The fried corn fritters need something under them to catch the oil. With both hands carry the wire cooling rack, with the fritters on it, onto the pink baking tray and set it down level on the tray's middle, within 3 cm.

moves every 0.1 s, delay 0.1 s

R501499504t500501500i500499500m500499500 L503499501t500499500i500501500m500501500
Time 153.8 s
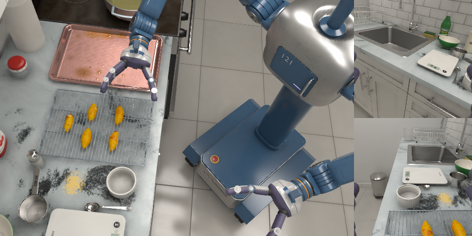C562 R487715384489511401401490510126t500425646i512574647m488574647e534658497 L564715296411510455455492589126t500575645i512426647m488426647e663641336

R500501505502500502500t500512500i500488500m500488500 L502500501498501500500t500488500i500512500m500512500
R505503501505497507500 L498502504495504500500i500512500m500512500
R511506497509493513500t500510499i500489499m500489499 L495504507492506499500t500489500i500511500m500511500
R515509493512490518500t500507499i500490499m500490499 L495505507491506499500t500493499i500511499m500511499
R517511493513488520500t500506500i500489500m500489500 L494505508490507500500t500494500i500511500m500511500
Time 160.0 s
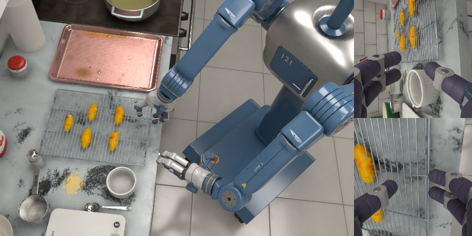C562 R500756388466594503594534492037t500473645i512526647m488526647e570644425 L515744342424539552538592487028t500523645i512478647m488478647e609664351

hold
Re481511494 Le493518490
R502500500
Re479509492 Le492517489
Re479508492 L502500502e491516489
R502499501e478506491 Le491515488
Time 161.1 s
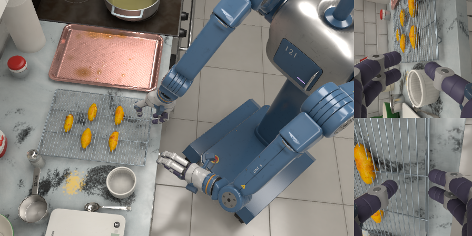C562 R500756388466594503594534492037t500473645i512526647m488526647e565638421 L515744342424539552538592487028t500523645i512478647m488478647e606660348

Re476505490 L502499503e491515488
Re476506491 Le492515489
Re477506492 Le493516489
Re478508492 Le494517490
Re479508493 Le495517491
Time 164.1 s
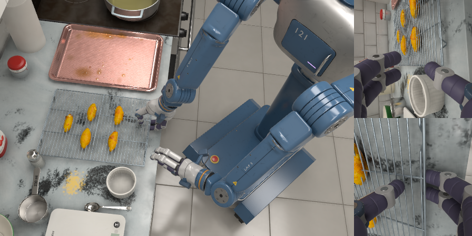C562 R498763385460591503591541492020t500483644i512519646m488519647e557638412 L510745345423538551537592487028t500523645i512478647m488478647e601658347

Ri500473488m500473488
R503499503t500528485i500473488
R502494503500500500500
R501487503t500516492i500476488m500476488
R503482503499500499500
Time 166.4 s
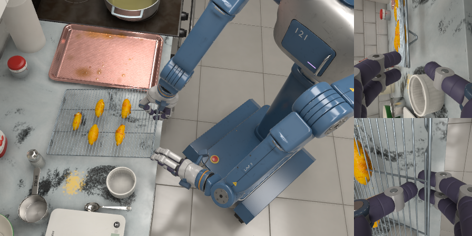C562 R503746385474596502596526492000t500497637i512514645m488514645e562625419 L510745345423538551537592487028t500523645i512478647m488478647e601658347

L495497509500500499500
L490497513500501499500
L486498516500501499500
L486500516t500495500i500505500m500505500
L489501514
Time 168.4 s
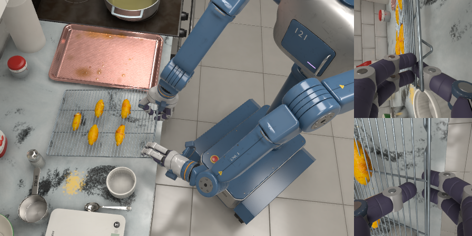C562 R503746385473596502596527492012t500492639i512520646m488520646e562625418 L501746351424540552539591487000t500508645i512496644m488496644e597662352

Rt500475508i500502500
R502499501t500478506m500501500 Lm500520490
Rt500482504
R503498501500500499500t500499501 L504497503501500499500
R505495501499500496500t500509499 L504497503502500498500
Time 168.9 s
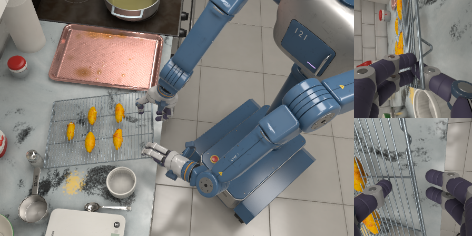C562 R503746385475597502596525491041t500464647i512523646m488523646e562625419 L501746351424539552539591488000t500507644i512496644m488496645e597662352

R507491502498502493500t500511498 L503497503502500498500
R508487503497503489500t500508498 L503498504m500522488
R507483505496506488500t500504499
R503477509494511491500
R499475512493515493500t500497500i500504500m500504500
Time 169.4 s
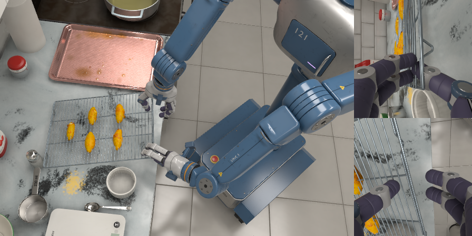C562 R505741386489599499598510484030t500476645i512523646m488523646e558622424 L501746351424539552540591489000t500507644i512496644m488496645e597663352

R495478513492516494500t500496500
R488487514493516495500
R479497514493517495500
R473504514493517495500
R470507514493517495500
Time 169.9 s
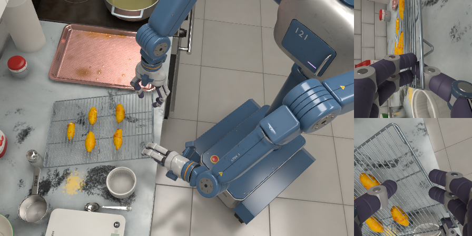C562 R497734393499599485588494452037t500472645i512527646m488527646e546619443 L501746351424539552540591489000t500507644i512496644m488496645e597663352

R470508515494517496500
R470508516494517496500
R472507515493516496500
R471507515493517495500 Li500519490m500522487
R470507516493517495500
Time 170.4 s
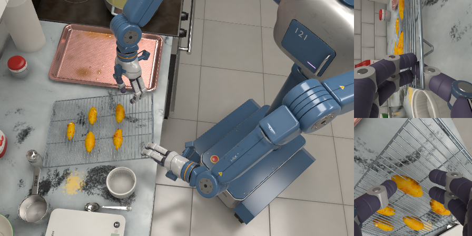C562 R481739399502596473569479430038t500472645i512527646m488527646e532629455 L501746351424539552540591489000t500507644i512496644m488496645e597663352

R470507516493517495500
R471507516493517496500
R471507516494517496500
R472507516494517495500
R471507516493517495500
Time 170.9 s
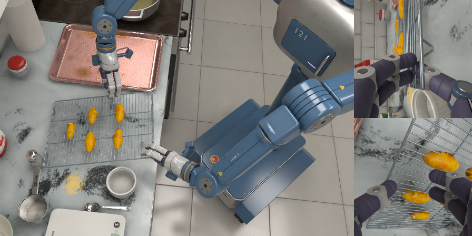C562 R466743404502593462546466418038t500472645i512527646m488527646e526637461 L501746351424539552540591489000t500507644i512496644m488496645e597663352

R472507516493517496500
R472507517493518496500
R473507516493517496500
R474507516493516496500
R476506514494515496500
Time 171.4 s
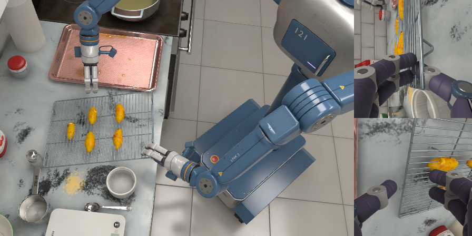C562 R448748411497586449513450414038t500472645i512527646m488527646e519653465 L501746351424539552540591489000t500507644i512496644m488496645e597663352

R483505513495513496500
R488505511496511496500
R492505510497510497500
R496503508498507498500
hold
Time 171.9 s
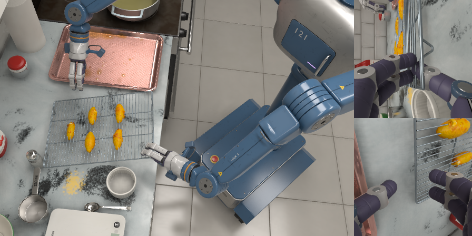C562 R439751414493583444494444417038t500472645i512527646m488527646e517663465 L501746351424540552540591489000t500507644i512496644m488496645e597663352

R505499505
Li500518491
hold
hold
hold
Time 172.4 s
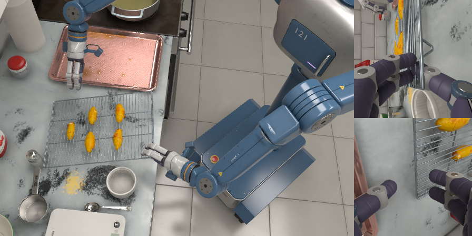C562 R438751414493583444495444417038t500472645i512527646m488527646e517664465 L501746351424539552540591489000t500507644i512496645m488496645e597663352

R509501505500501499500 L504497504
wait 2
R509501504
hold
L504497504
L506497504501502499500
L508497504502503499500
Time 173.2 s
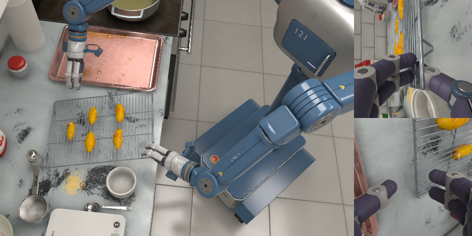C562 R438751414492582444494444418038t500472645i512527646m488527646e517664465 L501746351424539552540591489000t500507644i512496645m488495645e597662352

L510498503503504499500
L511498502503506499500
L510497501504507499500
L509498502504506498500
L508499504503505498500
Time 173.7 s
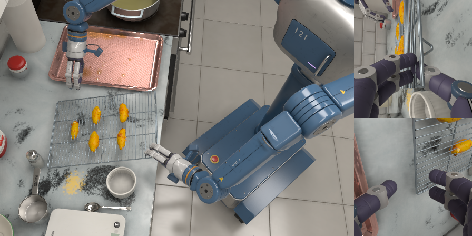C562 R438751414492582444494444418038t500472645i512527646m488527646e517664465 L504745351430537561540591491000t500507644i512496645m488496645e599666348

L507500505502504498500
hold
hold
hold
hold
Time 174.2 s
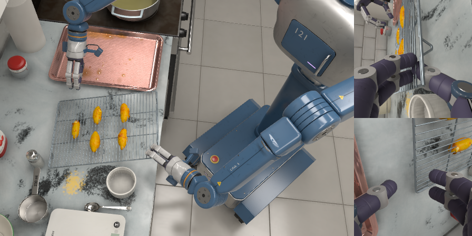C562 R438750414492582444494444418038t500472645i512527646m488527646e517664465 L504745351432536564540591491000t500507644i512497645m488496645e599668347

hold
L508501506
hold
L507501506
hold
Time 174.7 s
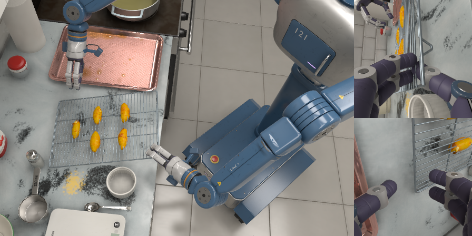C562 R438751414492582444494444418038t500472645i512527646m488527646e517664465 L504746351432536564540591491000t500507644i512496645m488496645e599668347

hold
R508505501500499501500t500497500i500503500m500503500
R508508496500498504500
R507512491500496507500i500503500
R506513487499495510500
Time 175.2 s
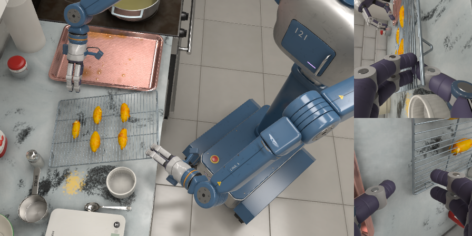C562 R438753411489582443501443418043t500469645i512529646m488529646e517665463 L504746351432536564540591491000t500507644i512496645m488496645e599668347

R505515486498494511500
R505514487498495511500
R507512489499496508500 L507500506
R509511492500498504500
R509508494500499502500
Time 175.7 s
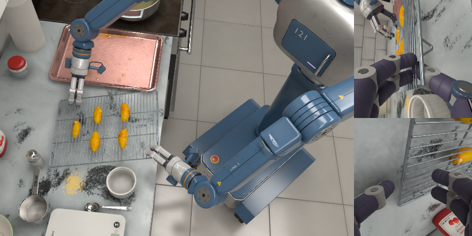C562 R437760403482578440517442420044t500469645i512530646m488530646e517669458 L504746351432536564540591491000t500507644i512496645m488496645e599668347

R511508494500500500500
R511506494
R512506494 L507500505500501499500
Rt500506499i500495499m500495499 L506500505494503504500
R512506503t500517495i500487497m500487497 L505500505488506510500
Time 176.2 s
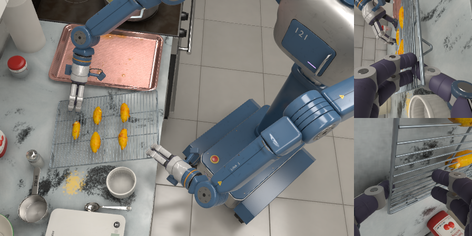C562 R437761398480577440518443420043t500470645i512530646m488529646e518671455 L505745351432537564537592487000t500507644i512496645m488496645e599667347

R512505506t500529489i500478493m500478493 L504500506486505512500
R512503507t500533485i500474491m500477492 L504499505487503511500
R512499506t500527488i500475492m500486495 L504499506489501511500t500470479i500521489m500519489
R511496506503499499500t500521492i500474493m500494499 L503498506489500513500
R510491505t500514496i500478495m500501502 L502500506490497514500i500524488m500517490
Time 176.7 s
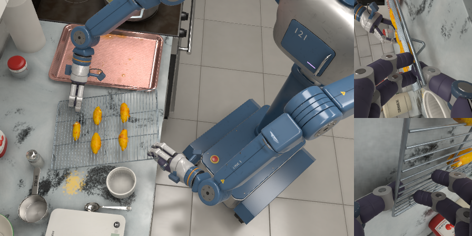C562 R437761399481577439516441421020t500481642i512529646m488507640e517671456 L505746351427536559518592466000t500507644i512492646m488499644e599664349

R509488504504498499500t500510498i500482497m500504503 L502501505491495513500
R510487504505498499500t500506498i500486497m500506503 L502502505493494512500i500527487m500514491
R510486504t500504499i500491498 L502502506495493510500
R511487505504499499500t500503498i500497499m500499499 L502502506497493508500
R511489505504499499500t500503499i500501500m500496498 L502501505498493507500
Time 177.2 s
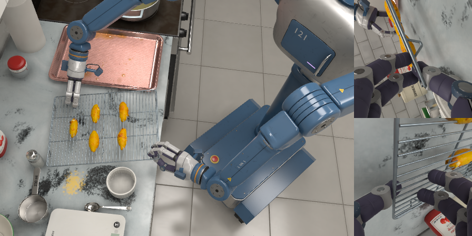C562 R435755399482579441517443419024t500477645i512525646m488512643e518667456 L505748351417527548506591459000t500507645i512491646m488501643e598664350

R512493505 L501500503498495505500t500469478m500513493
R512497504503499499500 L501500503498496503500
hold
R513502505t500503499i500499500m500507504 L502498504
Rt500508498i500495499m500504503
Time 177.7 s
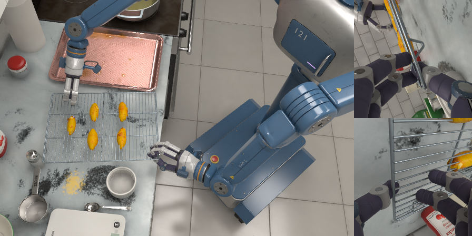C562 R435751399481580443519446418026t500475645i512526646m488510642e518664456 L505749351412522542503591459000t500507644i512491646m488499644e597665352

R514503506t500513496i500491498m500500501 Lt500470479i500528485
Rt500513496i500492498m500495499
Rt500511497
R514503507501501498500t500509498i500493499 L502498505t500471480i500529484
R514503510t500508498i500494499 L502498506500502501500
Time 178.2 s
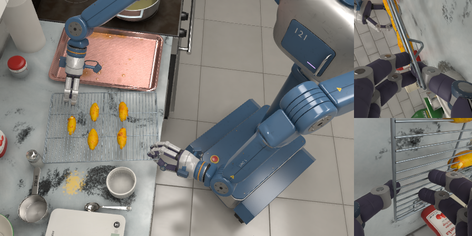C562 R435751399481580443518446418026t500476645i512525646m488513644e518663456 L505749351412522542503591458000t500506644i512491647m488499644e597665352

R513501516501502497500t500507498i500496500m500498500 L502497509500503501500
R513498521501504497500t500507498i500497500 L501497511499504501500
R513497528501506496500i500498500m500498499 L501497514499506501500
R516497533501507495500t500508498i500497500m500497499 L502497517500507502500i500530483
R518498539501508492500t500511496i500495499m500494498 L501497520501508502500
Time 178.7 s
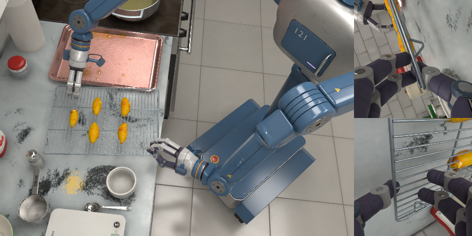C562 R438750409481581444509445417026t500475646i512524646m488513644e518657464 L505749356415520549499591459000t500506644i512491647m488499644e596667353

R519497542500508490500t500514495i500494498m500492497 L501497521501509502500
R520497543500509487500t500519493i500492497m500489496 L500497522500510502500
R521497542500509485500t500518493i500494498 L500497523500510502500
R522497541499509484500t500519494m500487495 L501497524500510502500i500531482m500513493
R523497541498510483500t500514495i500499500m500490496 L501497524500510502500
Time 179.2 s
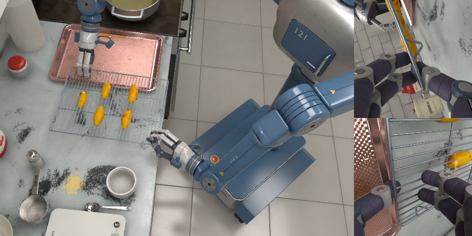C562 R446750426489582444488443419021t500477645i512517644m488513644e519653478 L504748364422517561491592462000t500506644i512490647m488499644e595671353

R523497541498510482500t500504499i500501501m500497499 L500497524501510502500
R524498539497509482500t500499500i500503500m500501500 L500497524501509502500
R524498537497509482500t500499500i500502500 L500496524500509502500i500532480m500512494
R525498537496509482500i500501500 L502497524500510501500
R524497536496509483500t500501499i500502500m500502500 L504497524501510501500
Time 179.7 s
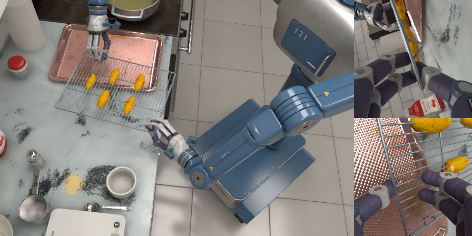C562 R456751444504579439459445427027t500472646i512518644m488514644e521656495 L503748375433515573484593466000t500506644i512491647m488499644e594676356

R524497536495509484500t500501499m500503501 L505499523501509500500
R523498533496508487500i500504501m500508501 L506498521501508500500i500527484m500514493
R522498530496508490500t500499500i500505502m500509502 L507499520501508499500i500525486m500516491
R519497524497506492500i500505502m500508502 L507499518501506499500
R517497520498505494500i500504501m500505501 L508499515501505499500
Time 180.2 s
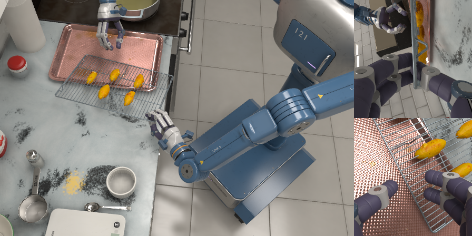C562 R465752458513571431438451439032t500473645i512523646m488521645e526661509 L502748384445513582479593471000t500506644i512495645m488497645e594683359

R514498514499503496500m500503501 L509499512501503498500
R511499510 L510500509501502497500
R508502507501500498500 L510500507500501496500
R507504504t500499500i500502500m500502500 L510500506500501495500
R506506502502499498500 L510499505501500493500
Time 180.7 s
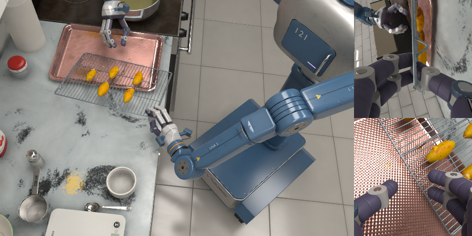C562 R468755462515569429433454441036t500473645i512526646m488526647e527664513 L502748387449516585481594471000t500506644i512495644m488497645e593685360

R505507501503499497500t500498500i500502500m500503500 L511500505502500491500
R505506500504498497500t500498500 L511499506503500489500
R504505500503498498500t500498500i500502500m500502500 L511500506503500488500t500476485i500520489m500514493
R504503500503498498500 L511500506503499488500
R504501501502499498500t500497500i500504500m500503500 L511500506504499490500m500515492
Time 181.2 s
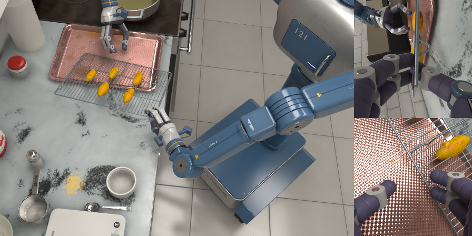C562 R468760461520571433434460437040t500471645i512528646m488528647e523665505 L502748386451520585495596474000t500506643i512496644m488496645e593684360

R504499502502499499500t500497500 L510499506506497489500
R504498504502499499500 L510499506507496486500
R506497507503499499500 L510499506508495485500t500476485m500517491
R508496509503499499500 L510500506507495487500t500473482i500521488m500520488
R508494510503499499500 L510500506506497489500m500521488
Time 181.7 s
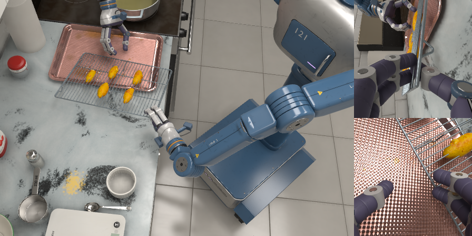C562 R469761462524574437435464433046t500468645i512532646m488531647e521666501 L502748386449521583518597486000t500506644i512497644m488495646e593681361

R507491510504498498500t500504500i500496500m500496500 L509498505505498492500
R506483509506496497500 L509499505503499495500
R505475508508494496500i500496500
R506469503508492498500t500508498i500495499m500494499
R510469496507490501500t500501500i500500501m500499500
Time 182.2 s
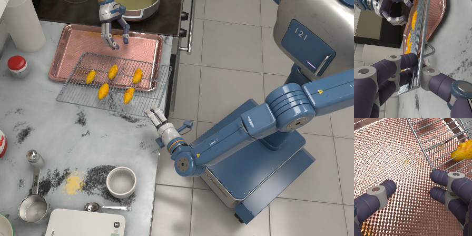C562 R470753464533578447440474424037t500473645i512527646m488527646e522662501 L502748386449521583524597491000t500506644i512498644m488495646e593681361

R514476489505487504500i500500501
R517483486504485506500
R519487483504484508500
R520487482504484508500
R520488483504484507500
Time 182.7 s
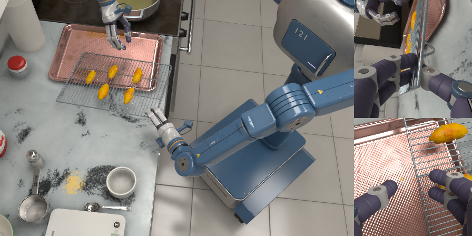C562 R477746455535586462466474409037t500473645i512527647m488526646e525651502 L502748387449521583524597491000t500506644i512497644m488496646e593681361

R519488483504484507500
R519488483504484507500 Lm500522487
R519488483504485508500
R519489483504484508500
R518490483503484507500
